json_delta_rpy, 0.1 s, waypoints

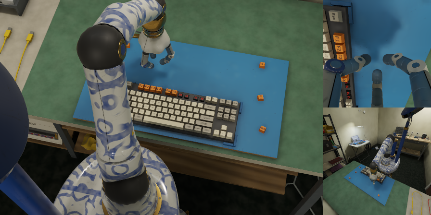R 495 36 939, -1 0 -100, 90 -43 -1, 24, tips 0 -20 146, 17 10 147, -17 10 147. Base. Camera -254 -189 2132, 44 13 -89, 22 -97 -3

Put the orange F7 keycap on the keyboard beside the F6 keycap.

{"arm": {"position": {"x": 39.8, "y": 50.2, "z": 0.0}, "rotation": {"roll": 0.3, "pitch": -0.4, "yaw": 0.3}, "grip": 0.18, "thumb": {"thumb_x": 0.0, "thumb_y": 0.0, "thumb_z": -0.1}, "index": {"index_x": 0.1, "index_y": 0.1, "index_z": 0.0}, "middle": {"middle_x": 0.7, "middle_y": -0.8, "middle_z": 0.3}}, "base": {"forward": 0.1, "left": -0.1, "turn_left": 0.0}}
